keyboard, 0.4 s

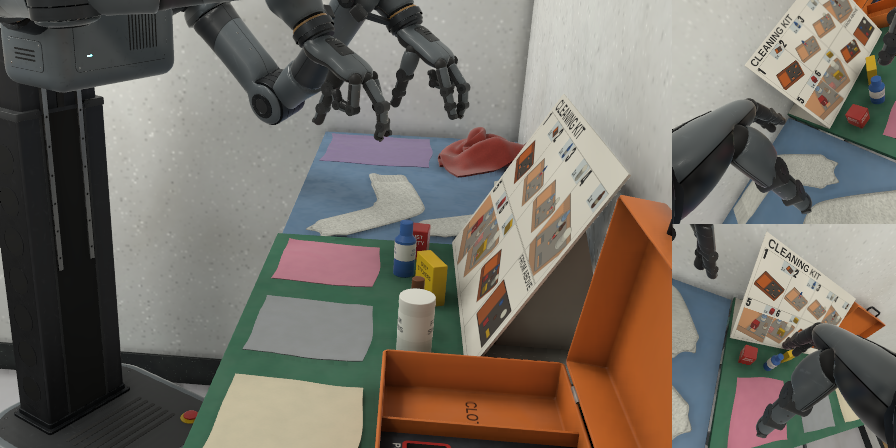R 32 306 1236, 0 100 0, 82 0 -57, 96, tips 17 -13 122, 29 106 123, 6 107 125, -13 40 67. L 164 306 1382, 0 100 0, -82 0 57, 96, tips 17 13 122, 29 -106 123, 6 -107 125, -13 -40 67. Base. Camera 1336, 1 36 93, 100 -3 0

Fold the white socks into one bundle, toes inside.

B 36 4 13.5
